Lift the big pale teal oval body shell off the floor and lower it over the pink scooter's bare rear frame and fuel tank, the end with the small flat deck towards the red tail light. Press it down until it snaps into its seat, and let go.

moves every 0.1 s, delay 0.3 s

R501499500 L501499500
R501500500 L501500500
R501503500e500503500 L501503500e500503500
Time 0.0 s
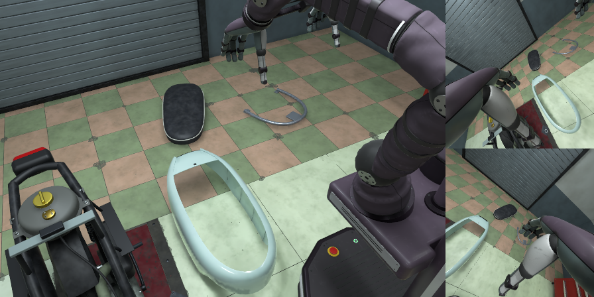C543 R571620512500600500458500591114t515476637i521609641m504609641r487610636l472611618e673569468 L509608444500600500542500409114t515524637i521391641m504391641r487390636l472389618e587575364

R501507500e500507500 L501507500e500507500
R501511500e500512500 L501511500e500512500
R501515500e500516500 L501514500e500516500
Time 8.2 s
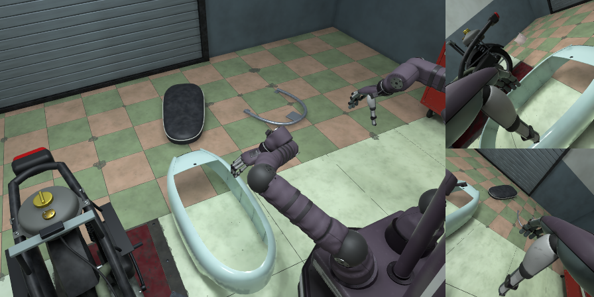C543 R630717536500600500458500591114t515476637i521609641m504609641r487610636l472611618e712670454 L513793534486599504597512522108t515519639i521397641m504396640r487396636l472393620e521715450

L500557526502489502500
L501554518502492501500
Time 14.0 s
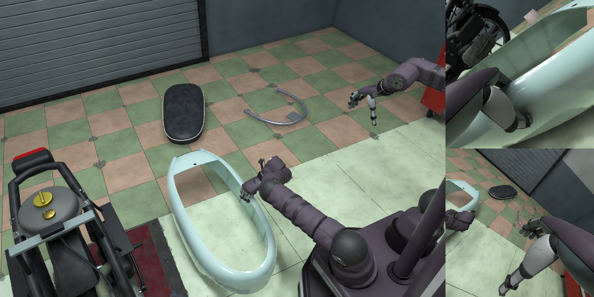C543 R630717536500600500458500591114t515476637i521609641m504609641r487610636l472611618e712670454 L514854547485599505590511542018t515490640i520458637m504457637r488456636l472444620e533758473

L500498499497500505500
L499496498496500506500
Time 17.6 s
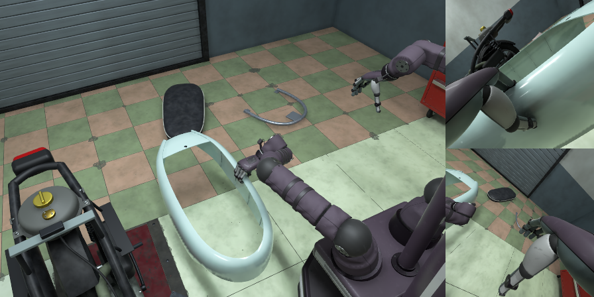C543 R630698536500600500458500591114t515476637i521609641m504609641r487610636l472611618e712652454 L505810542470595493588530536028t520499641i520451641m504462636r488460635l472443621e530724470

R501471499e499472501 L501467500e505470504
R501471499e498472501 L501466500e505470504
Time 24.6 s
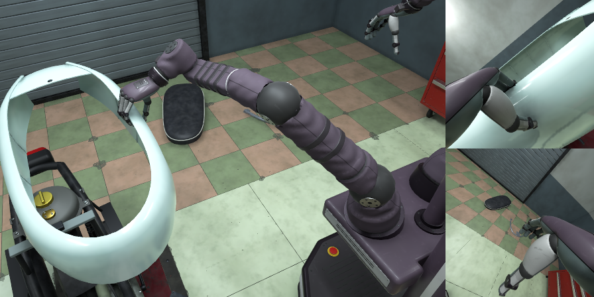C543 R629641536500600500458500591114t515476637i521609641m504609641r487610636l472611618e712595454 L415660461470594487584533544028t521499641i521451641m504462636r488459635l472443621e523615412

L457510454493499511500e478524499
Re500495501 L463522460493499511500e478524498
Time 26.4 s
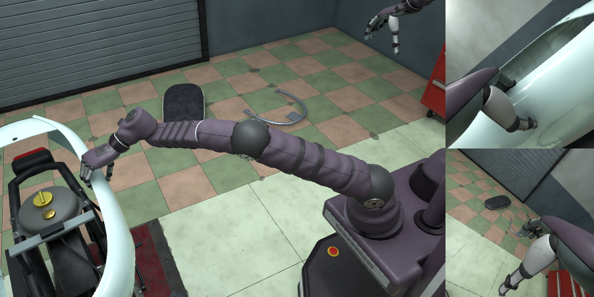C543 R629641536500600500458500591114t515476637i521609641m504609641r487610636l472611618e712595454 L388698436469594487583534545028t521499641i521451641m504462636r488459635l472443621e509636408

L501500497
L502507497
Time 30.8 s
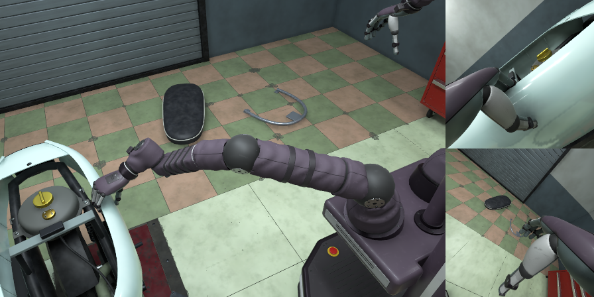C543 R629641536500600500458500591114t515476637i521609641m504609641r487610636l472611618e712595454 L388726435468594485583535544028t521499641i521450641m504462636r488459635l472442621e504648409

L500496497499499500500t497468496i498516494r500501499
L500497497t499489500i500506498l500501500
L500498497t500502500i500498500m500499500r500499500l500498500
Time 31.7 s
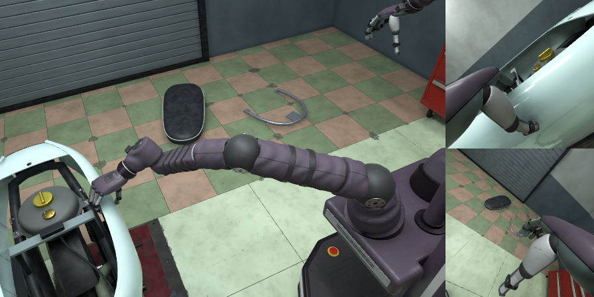C543 R630641535500600500458500591114t515476637i521609641m504609641r487610636l472611618e712595454 L387725433469594484582535545043t521506640i521442641m504453637r488451635l472437621e504648409

L500468499t499510498i500470499m501475501r501473499l500473496
L502458501i500482499m500479499r501483499e507482497
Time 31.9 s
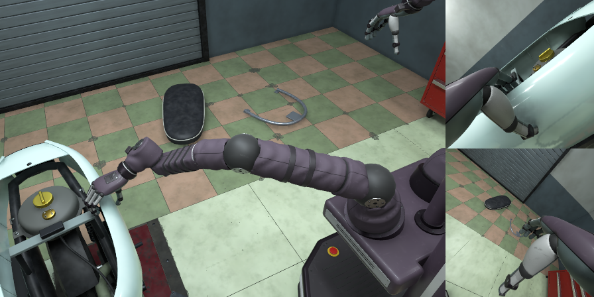C543 R629641535500600500458500591114t515476637i521609641m504609641r487610636l472611618e712595454 L387724433468593484582536545079t517515639i521421641m503422641r487419637l472416622e504648409

L505451503r500493499
L510446506t499499500
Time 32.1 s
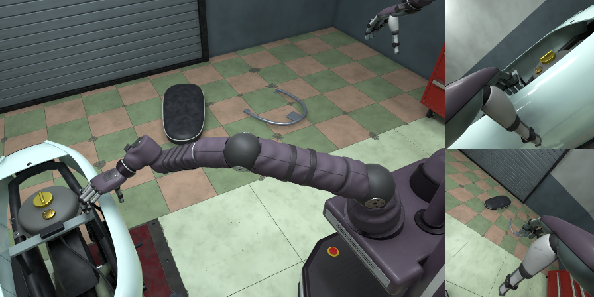C543 R630641535500600500458500591114t515476637i521609641m504609641r487610636l472611618e712595454 L387719433468593484582536545111t517526637i521397641m504402642r488397637l472394621e505646409

L516445511
L521448514l500498499
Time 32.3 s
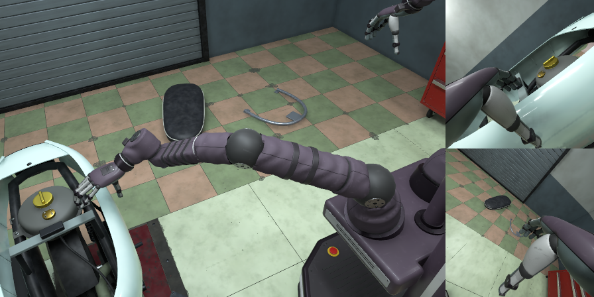C543 R630641536500600500458500591114t515476637i521609641m504609641r487610636l472611618e712595454 L387712433468593484582536545114t516525637i521391641m504393641r488391636l472391619e506642408

L523453516
L521460514t502500500
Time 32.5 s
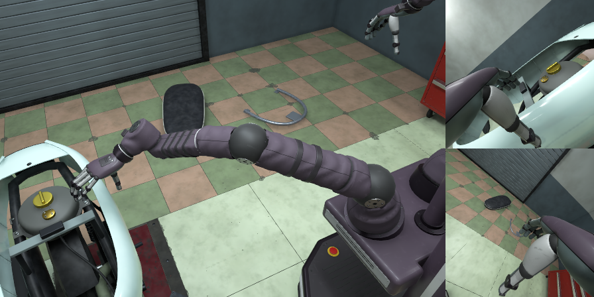C543 R630641536500600500458500591114t515476637i521609641m504609641r487610636l472611618e712595454 L389702435468593484582536545114t516525637i521391641m504391641r488390636l472391619e509636408

L518466512t500500501
L514474509
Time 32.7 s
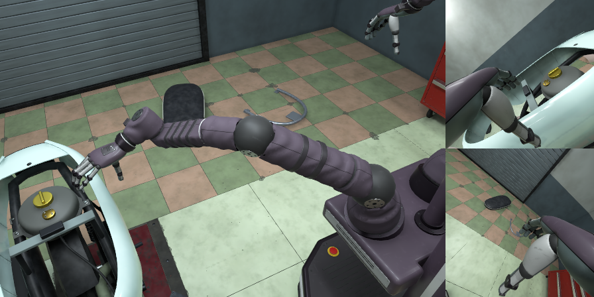C543 R630641536500600500458500591114t515476637i521609641m504609641r487610636l472611618e712595454 L393694437468593484582536545114t515524637i521391641m504391641r488390636l472390619e512631408

L511480506t500501500e506491498
Lt499500500
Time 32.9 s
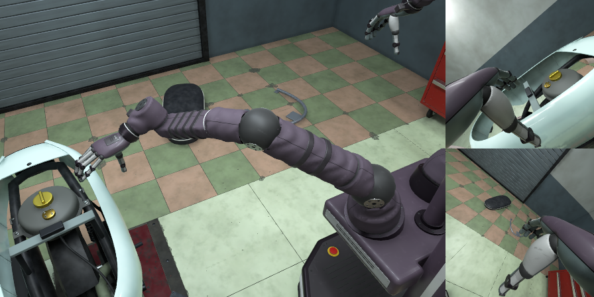C543 R630641536500600500458500591114t515476637i521609641m504609641r487610636l472611618e712595454 L397688440468593484582536545114t516524637i521391641m504391641r488390636l472389618e514627408

hold
hold
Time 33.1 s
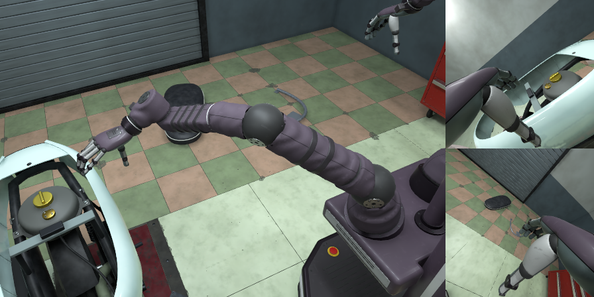C543 R630641536500600500458500591114t515476637i521609641m504609641r487610636l472611618e712595454 L399685441468593484582536545114t516525637i521391641m504391641r488390636l472389618e516625408

L501498500
hold
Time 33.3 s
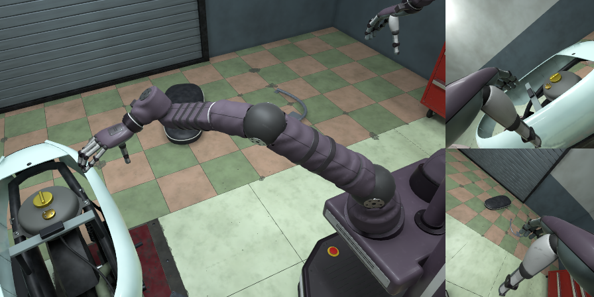C543 R630641535500600500458500591114t515476637i521609641m504609641r487610636l472611618e712595454 L399684441468593484582536545114t515524637i521391641m504391641r488390636l472389618e516624407

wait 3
L502498500
hold
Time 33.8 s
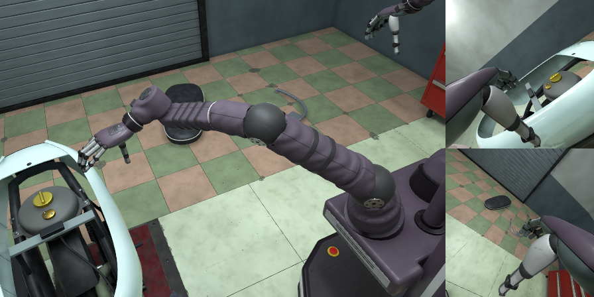C543 R630641535500600500458500591114t515476637i521609641m504609641r487610636l472611618e712595454 L399683441468593484582536545114t515524637i521391641m504391641r488390636l472389618e516624407

hold
hold
L502498499
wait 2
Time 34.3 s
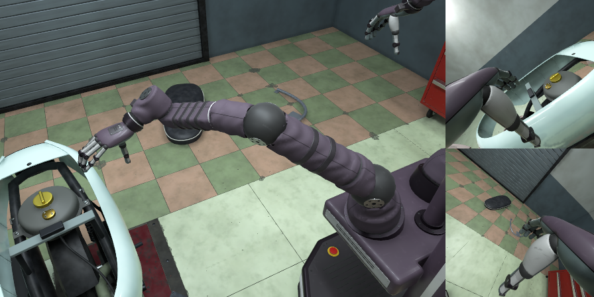C543 R630641535500600500458500591114t515476637i521609641m504609641r487610636l472611618e712595454 L399683441468593484582536545114t515524637i521391641m504391641r488390636l472389618e516624407

hold
hold
hold
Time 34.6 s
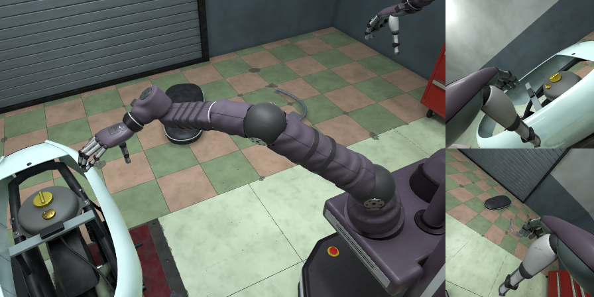C543 R630641535500600500458500591114t515476637i521609641m504609641r487610636l472611618e712595454 L399683441468593484582536545114t515524637i521391641m504391641r488390636l472389618e516624407

hold
hold
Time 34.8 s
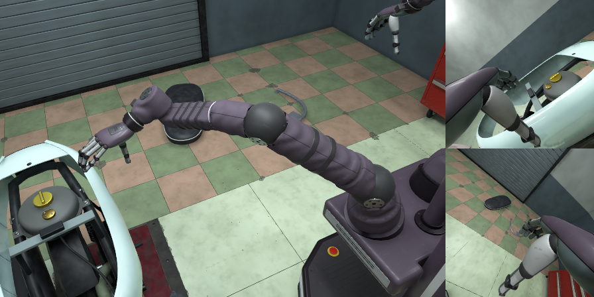C543 R630641536500600500458500591114t515476637i521609641m504609641r487610636l472611618e712595454 L399683441468593484582536545114t515524637i521391641m504391641r488390636l472389618e516624407

hold
hold
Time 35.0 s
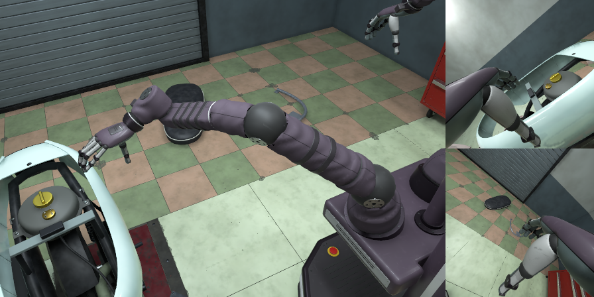C543 R630641536500600500458500591114t515476637i521609641m504609641r487610636l472611618e712595454 L399683441468593484582536545114t515524637i521391641m504391641r488390636l472389618e516624407

hold
hold
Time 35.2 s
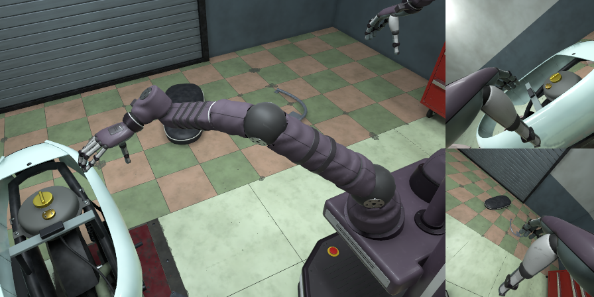C543 R630641536500600500458500591114t515476637i521609641m504609641r487610636l472611618e712595454 L399683441468593484582536545114t515524637i521391641m504391641r488390636l472389618e516624407

hold
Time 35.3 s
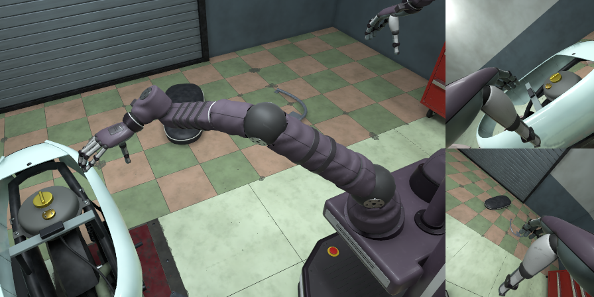C543 R630641536500600500458500591114t515476637i521609641m504609641r487610636l472611618e712595454 L399683441468593484582536545114t515524637i521391641m504391641r488390636l472389618e516624407

hold
hold
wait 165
done
